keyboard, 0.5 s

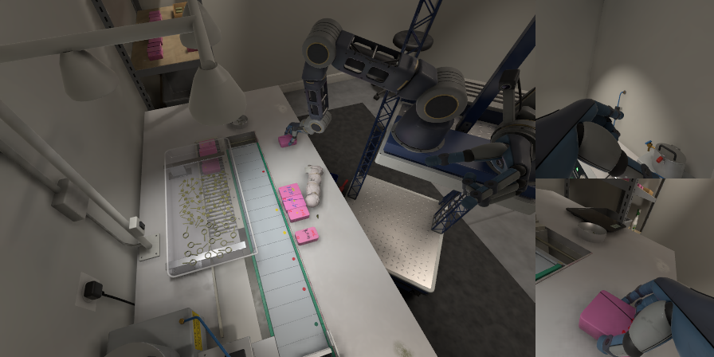R 57 816 861, -44 89 -12, -27 0 96, 32, tips 12 8 105, 13 68 105, 5 37 53, -9 35 48. L 243 290 212, -93 35 -7, 4 29 96, 61, tips 13 10 103, 13 -88 104, 5 -38 72, -9 -34 70. Camera 839, -4 79 61, 100 5 0

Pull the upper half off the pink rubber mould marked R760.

R> a1 r11 s1 x15 L> f10 s3 e1 l1 x14 thumb 0 -11 1 index -1 6 1 middle 0 0 -4 ring 0 -1 -3
